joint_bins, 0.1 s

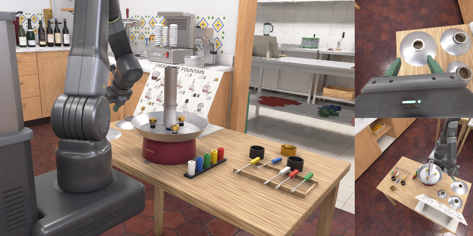R joints -34 25 109 59 37 78, 347 290 887, 1 62 -78, 100 -1 0, 70. Torso joints 399. Base. Camera -366 -697 1219, 72 63 -29, 67 -75 3

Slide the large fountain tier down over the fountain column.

123 139 118 128 131 121 163 128 128 128 128
